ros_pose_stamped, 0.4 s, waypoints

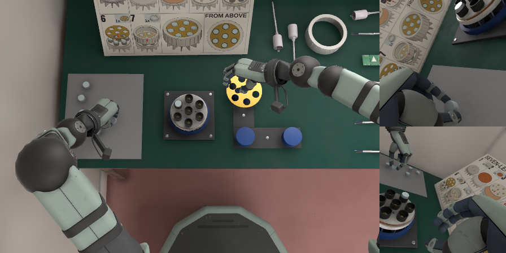R 534 21 131, -16 33 -93, 56 81 19, 17, tips 12 25 104, 20 55 105, 5 55 105, -9 34 55. L 472 342 43, 0 0 -100, -87 50 0, 7, tips 13 -24 105, 13 -52 105, 5 -37 58, -8 -34 52. Base. Camera 202 140 1106, 23 -1 -97, -1 -100 1
right_pose: {position: {x: 0.5340, y: 0.0207, z: 0.1310}, orientation: {x: -0.277, y: -0.943, z: -0.137, w: 0.123}}
right_gripper: {position: 0.0173}
right_thumb: {thumb_x: 0.0124, thumb_y: 0.0246, thumb_z: 0.1044}
right_index: {index_x: 0.0197, index_y: 0.0545, index_z: 0.1051}
right_middle: {middle_x: 0.0054, middle_y: 0.0545, middle_z: 0.1051}
right_ring: {ring_x: -0.0088, ring_y: 0.0340, ring_z: 0.0551}
left_pose: {position: {x: 0.4718, y: 0.3423, z: 0.0426}, orientation: {x: 0.499, y: -0.866, z: 0.000, w: 0.001}}
left_gripper: {position: 0.0075}
left_thumb: {thumb_x: 0.0129, thumb_y: -0.0245, thumb_z: 0.1049}
left_index: {index_x: 0.0129, index_y: -0.0520, index_z: 0.1051}
left_middle: {middle_x: 0.0049, middle_y: -0.0371, middle_z: 0.0579}
left_ring: {ring_x: -0.0082, ring_y: -0.0337, ring_z: 0.0519}
base: {forward: 0.0000, left: 0.0000, turn_left: 0.000}

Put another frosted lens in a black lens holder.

right_pose: {position: {x: 0.5342, y: 0.0199, z: 0.1309}, orientation: {x: -0.277, y: -0.943, z: -0.137, w: 0.124}}
right_gripper: {position: 0.0175}
right_thumb: {thumb_x: 0.0125, thumb_y: 0.0245, thumb_z: 0.1044}
right_index: {index_x: 0.0197, index_y: 0.0546, index_z: 0.1050}
right_middle: {middle_x: 0.0055, middle_y: 0.0545, middle_z: 0.1051}
right_ring: {ring_x: -0.0088, ring_y: 0.0338, ring_z: 0.0549}
left_pose: {position: {x: 0.4949, y: 0.2562, z: 0.0817}, orientation: {x: 0.499, y: -0.867, z: -0.001, w: 0.001}}
left_gripper: {position: 0.0000}
left_thumb: {thumb_x: 0.0134, thumb_y: -0.0293, thumb_z: 0.1039}
left_index: {index_x: 0.0139, index_y: -0.0476, index_z: 0.1045}
left_middle: {middle_x: 0.0049, middle_y: -0.0370, middle_z: 0.0576}
left_ring: {ring_x: -0.0082, ring_y: -0.0347, ring_z: 0.0510}
